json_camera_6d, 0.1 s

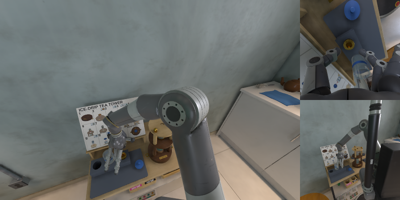R -189 337 697, 0 84 55, -22 54 -82, 55, tips 0 -40 176, 30 125 157, 0 38 178, -30 124 157. Base. Camera 811, 0 -81 -58
{"arm": {"position": [-0.189, 0.337, 0.697], "rotation": [0.976, 0.122, -0.178, -0.216, 0.536, -0.816], "gripper": 0.055, "thumb": [0.000, -0.040, 0.176], "index": [0.030, 0.125, 0.157], "middle": [0.000, 0.038, 0.178], "ring": [-0.030, 0.124, 0.157]}, "base": [0.000, 0.000, 0.000]}

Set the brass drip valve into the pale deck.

{"arm": {"position": [-0.187, 0.352, 0.708], "rotation": [0.980, 0.113, -0.163, -0.199, 0.546, -0.814], "gripper": 0.055, "thumb": [0.000, -0.040, 0.175], "index": [0.030, 0.124, 0.157], "middle": [0.000, 0.038, 0.178], "ring": [-0.030, 0.125, 0.157]}, "base": [0.000, 0.000, 0.000]}
